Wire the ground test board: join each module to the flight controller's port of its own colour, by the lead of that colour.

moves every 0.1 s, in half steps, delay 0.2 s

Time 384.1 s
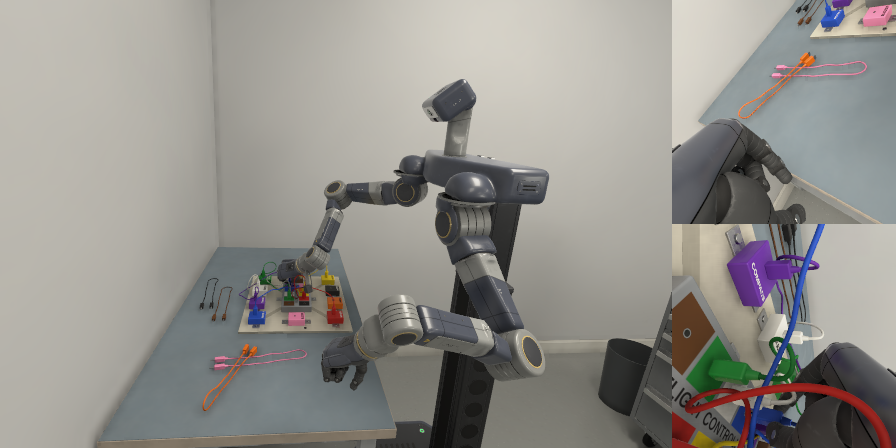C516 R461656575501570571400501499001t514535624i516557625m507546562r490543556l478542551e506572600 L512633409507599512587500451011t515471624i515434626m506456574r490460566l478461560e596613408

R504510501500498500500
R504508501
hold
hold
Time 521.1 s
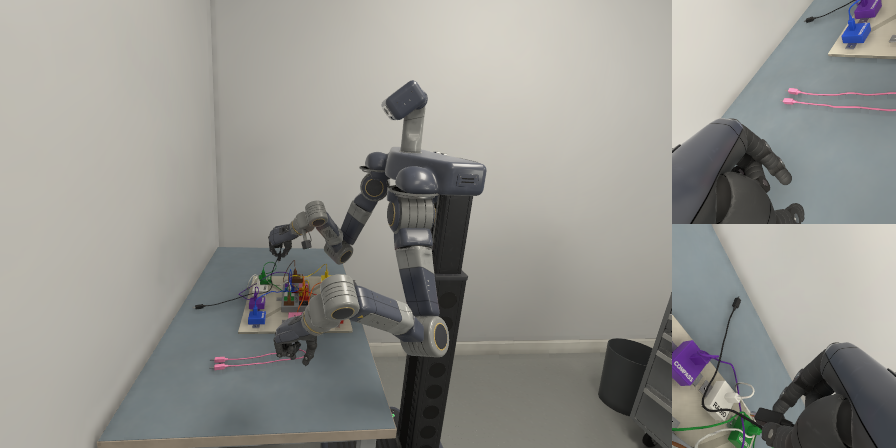C516 R454620556490584553401495488002t517533625i516556625m507545562r490543556l478542551e509625588 L486633427506599512588500453010t514470624i515436625m506456574r490460566l479461560e559623438

Rt500510497
hold
hold
hold
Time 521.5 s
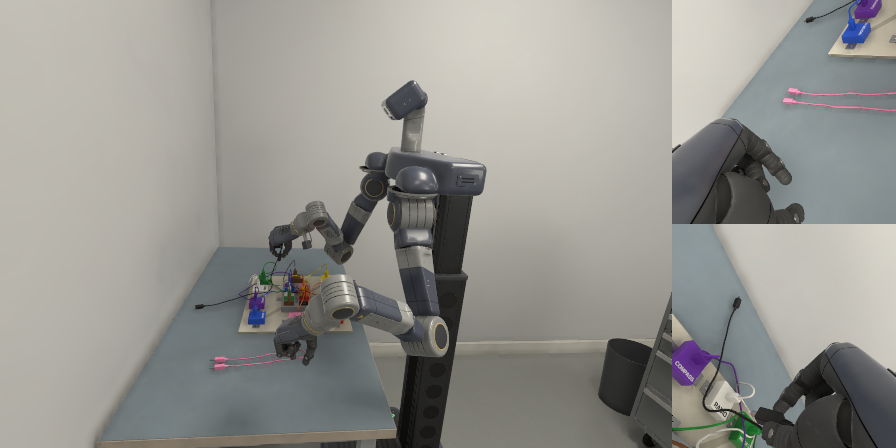C516 R454620555490584553401495488002t517534625i516557625m507545562r490543556l478542551e509625588 L486633427506599512588500453010t514470624i515436625m506456574r490460566l479461560e559623438

hold
B494502500
B481507499
B466512498
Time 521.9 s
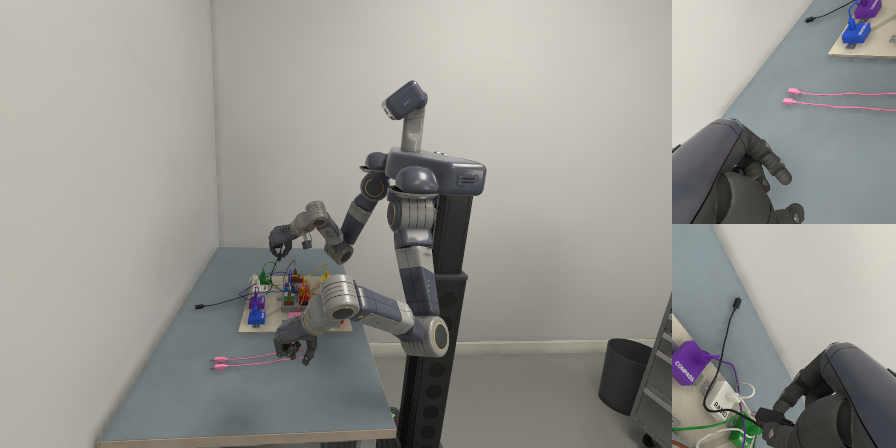C516 R454621555490584553401496488002t517534625i516557626m507545562r490543556l478542551e509625588 L486633427506599512588500453010t514470624i515436625m506456574r490460566l479461560e559623438

B456516498
B452517498
B456515499
Rt499510497 B466512499
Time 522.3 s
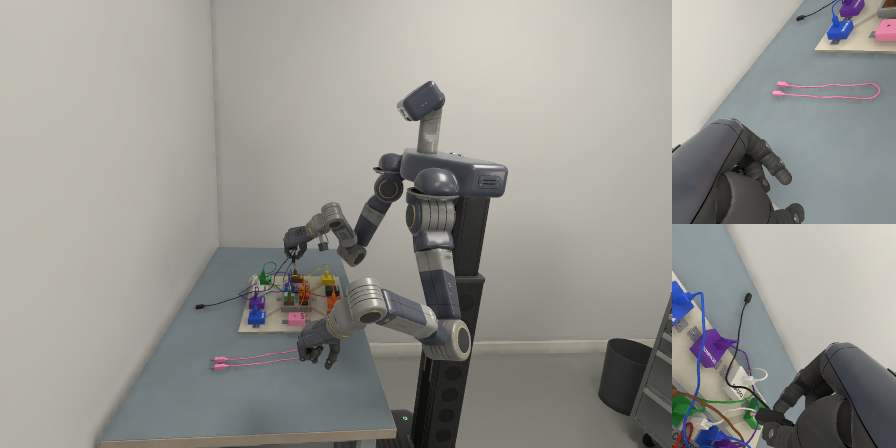C516 R471620552490585552401495489002t517534625i516557626m507545562r490543556l478542551e523625585 L502633423506599512588500452010t514470624i515436625m506456574r490460566l479461560e573623436

B481507499
hold
hold
hold
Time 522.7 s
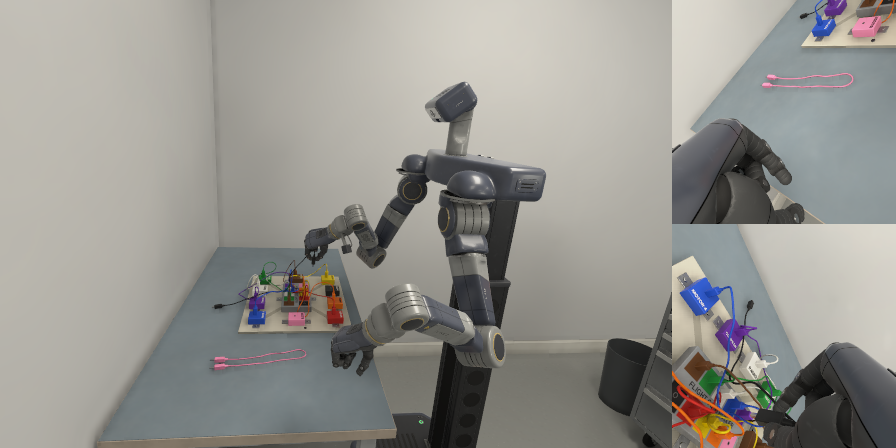C516 R486620549490584553401495489002t516534625i516557626m507545562r490543556l478542551e539625581 L516633420506599512588501452010t514470624i515436625m506456574r490460566l479461560e588623431

hold
hold
hold
hold
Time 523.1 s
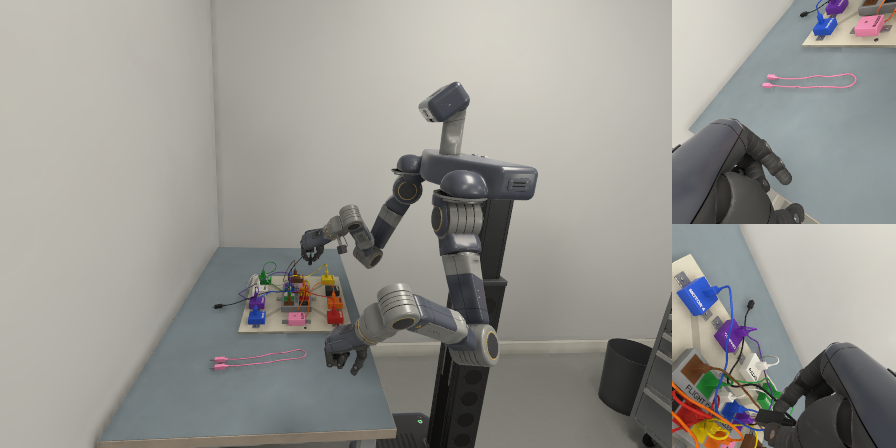C516 R483621550491584553401496489002t515534625i516557626m507545562r490543556l478542551e538625582 L513634421507599512588500452010t514470624i515436625m506456574r490460566l479461560e587623432

hold
hold
hold
hold
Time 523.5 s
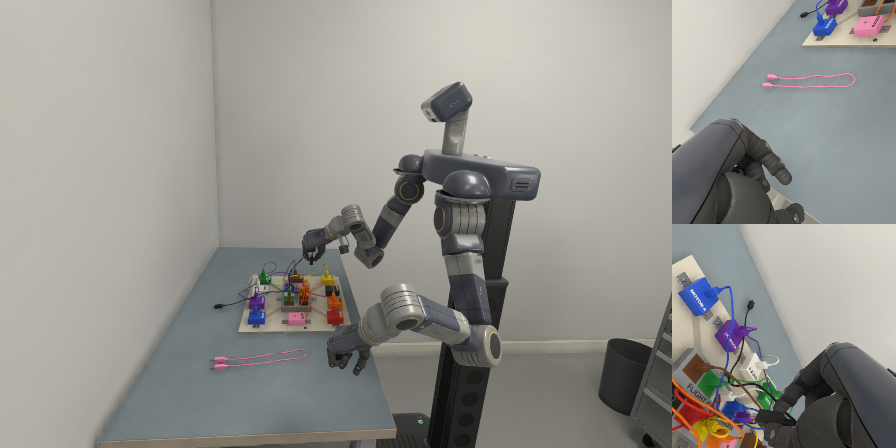C516 R484620549490584553401495489002t515534625i516557626m507545562r490543556l478542551e539625582 L514633420506599512588500452010t514470624i515436625m506456574r490460566l479461560e588623432

R504522501
R500548500
R498560500
R498562500498498500500
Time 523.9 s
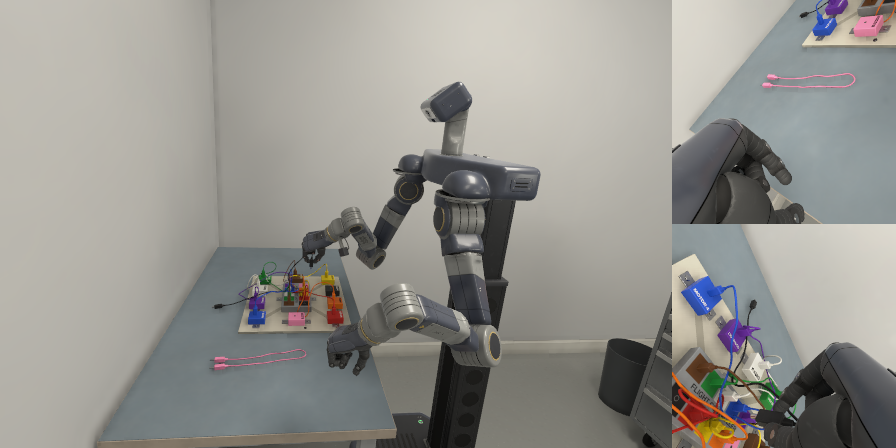C516 R484624549490584553401496489002t515534625i516557626m507545562r490543556l478542551e541626582 L514633420506599512588500452010t514470624i515436625m506456574r490460566l479461560e588623432

R500558500
R500548500
R502528500
R502508500
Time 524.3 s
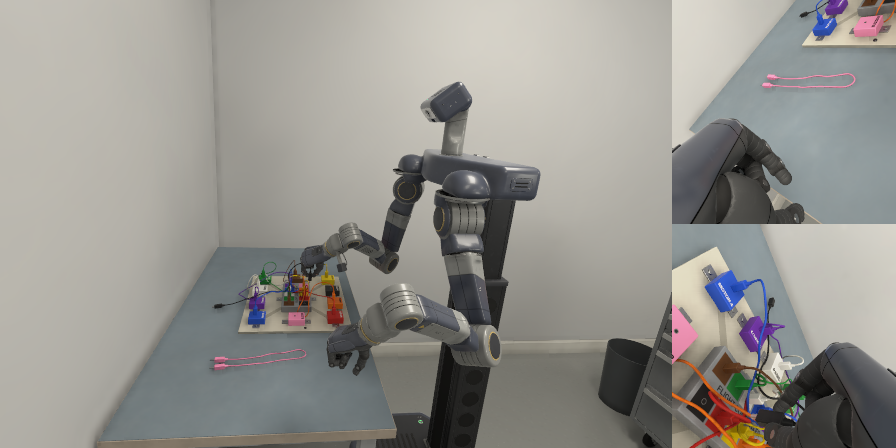C516 R483637549490585552401496488002t515534625i516557626m507545562r490543556l478542551e554630581 L514633420506599512588500452010t514470624i515436625m506456574r490460566l479461560e588623432

hold
hold
hold
hold
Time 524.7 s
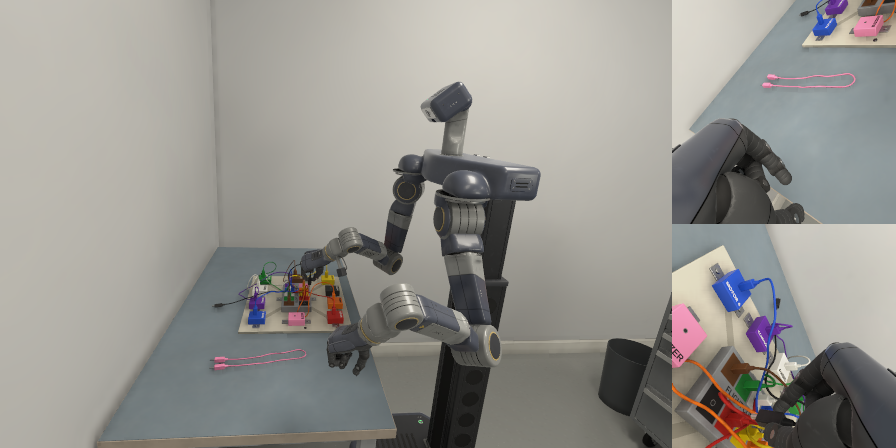C516 R483640549490585552401496488002t515534625i516557626m507545562r490543556l478542551e557631580 L514633420506599512588500452010t514470624i515436625m506456574r490460566l479461560e588623432

R501498504
hold
hold
hold
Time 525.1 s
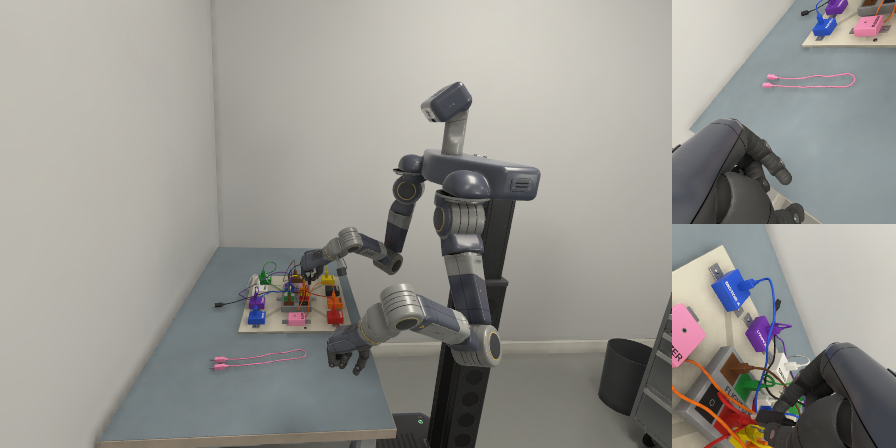C516 R483639549490585552401496488002t515534625i516557626m507545562r490543556l478542551e557631580 L514633420506599512588500452010t514470624i515436625m506456574r490460566l479461560e588623432

hold
hold
hold
hold
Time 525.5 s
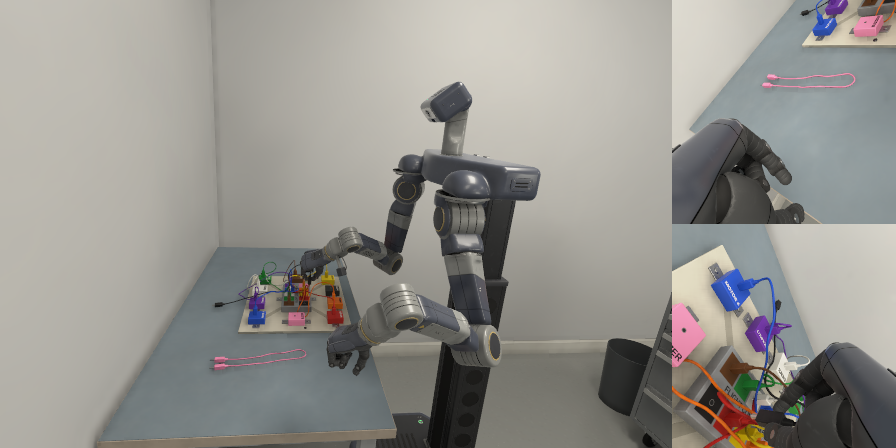C516 R483639549490585552401496488002t515534625i516557626m507545562r490543556l478542551e558631580 L514633420506599512588500452010t514470624i515436625m506456574r490460566l479461560e588623432

hold
hold
hold
hold
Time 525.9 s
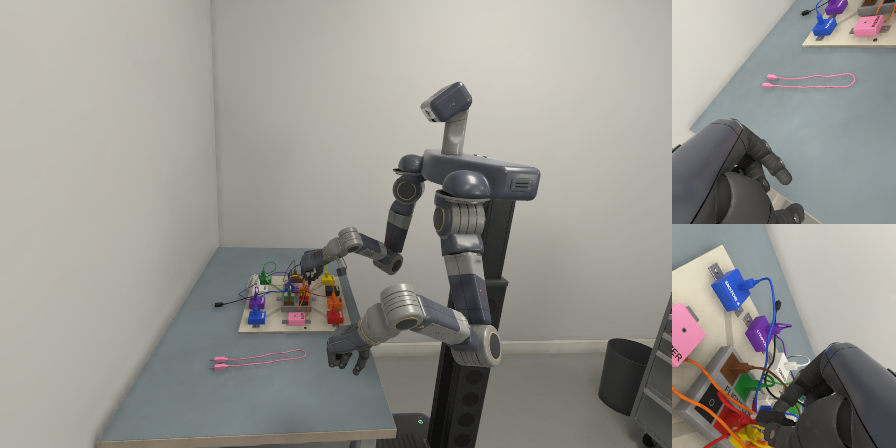C516 R483639549490585552401496488002t515534625i516557626m507545562r490543556l478542551e558631580 L514633420506599512588500452010t514470624i515436625m506456574r490460566l479461560e588623432

hold
Rt502509497i502490496
R504504501504500499500
R508516500511502496500
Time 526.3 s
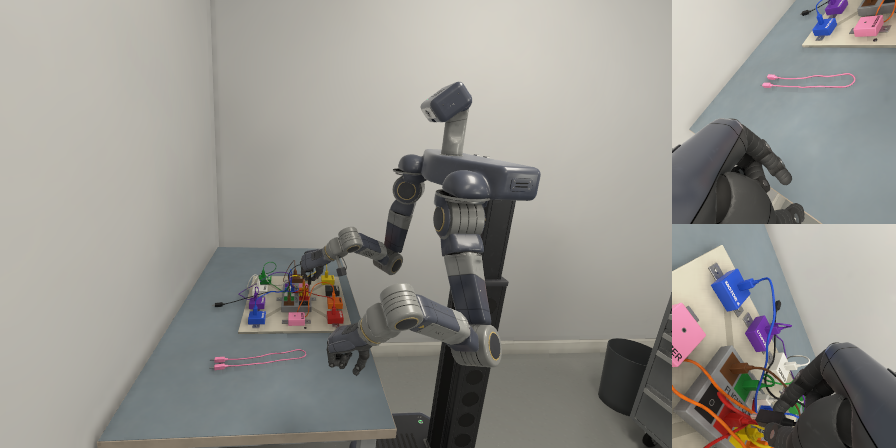C516 R483639549490585552401496488002t515534625i516557626m507545562r490543556l478542551e558631580 L514633420506599512588500452010t514470624i515436625m506456574r490460566l479461560e588623432

R510526500513502495500
R508532500509502496500
R502534500
R498530502
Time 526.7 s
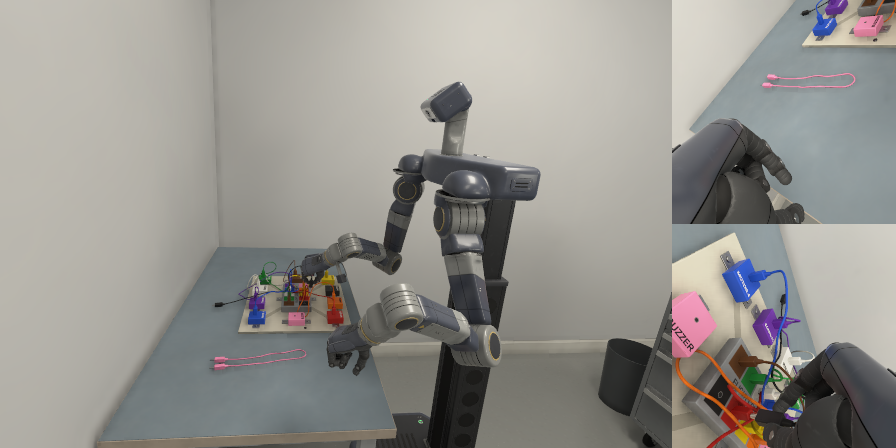C516 R484644549493581558401499489002t516533625i517556625m507545562r490543556l478542551e557631580 L514633420506599512588500452010t514470624i515436625m506456574r490460566l479461560e588623432

R493524503500500500500
R489520502e486498507
R486514499t500511497i501492498e479496510
R484510500
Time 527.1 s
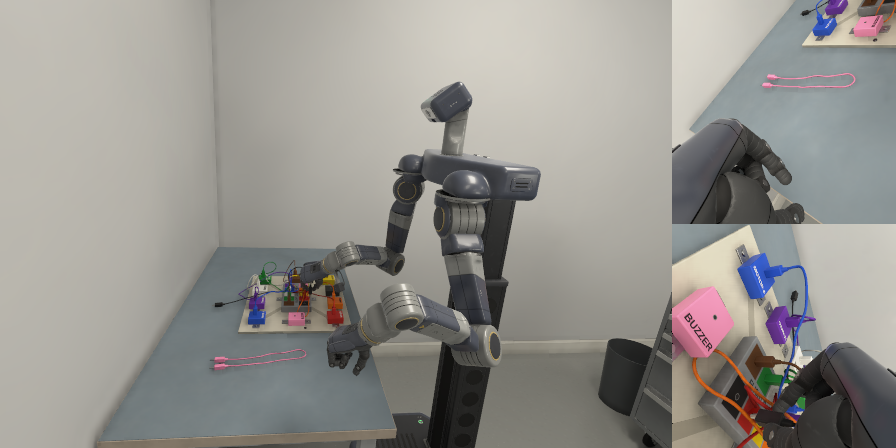C516 R483650549494580559401500490002t516533625i517556625m507545562r490543556l478542551e559631579 L514633420506599512588500452010t514470624i515436625m506456574r490460566l479461560e588623432

R484508500
R486506499
R490504500
R498504502
